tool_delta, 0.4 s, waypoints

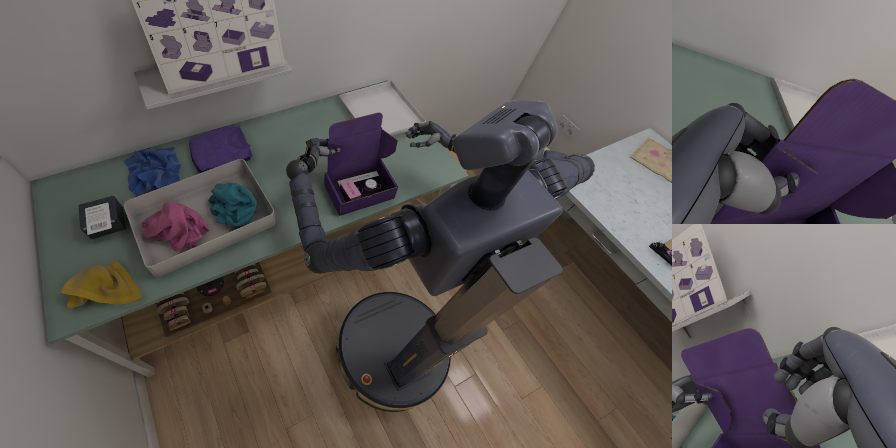R 330 943 957, -92 37 -13, -25 -27 93, 28, tips 15 25 124, 21 68 125, 4 69 125, -12 69 121, -27 71 109. L 63 1005 955, 88 34 34, 39 -8 -92, 3, tips 15 -39 123, 21 -56 125, 3 -57 124, -12 -57 121, -27 -58 109. Base. Camera 2001, 5 85 53, 100 -6 0

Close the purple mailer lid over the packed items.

R532510502520483478499t500499500i501500500m500501500l500500500 L500500500500500500498t504475488i499515494m501509495r500504498 B500500500
